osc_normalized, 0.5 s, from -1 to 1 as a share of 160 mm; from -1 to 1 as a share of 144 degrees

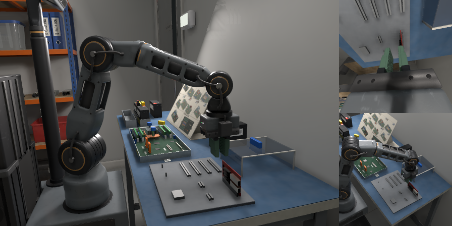R 443 -182 108, 1 1 -100, 100 -3 1, 17. Base. Camera 152 -783 362, 24 95 -21, 97 -25 -3

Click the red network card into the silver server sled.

[0.095, -0.197, -0.065, -0.001, 0.000, -0.004, 0.65, 0.000, 0.000, 0.000]
